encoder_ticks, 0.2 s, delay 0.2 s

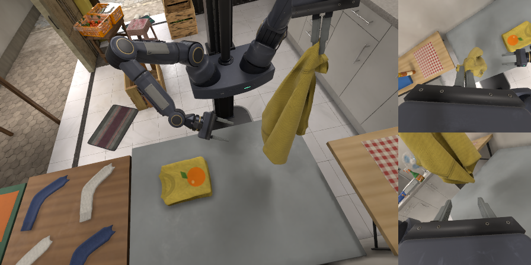R joints 50 42 37 115 48 36 -105, 463 -129 216, 33 87 -37, 73 -48 -49, 63. L joints -36 38 5 27 -36 107 -12, 538 62 611, 38 4 -92, -53 -81 -25, 3. Torso joints 572. Base. Camera 866 -241 911, -53 -1 -85, 20 97 -14
2621,2530,2470,3354,2593,2452,851,63,1637,2481,2108,2360,1639,3261,1910,3,572,0,0,2048

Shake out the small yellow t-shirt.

2714,2614,2569,3399,2620,2338,613,63,1639,2511,2092,2301,1660,3299,2052,0,572,0,0,2048
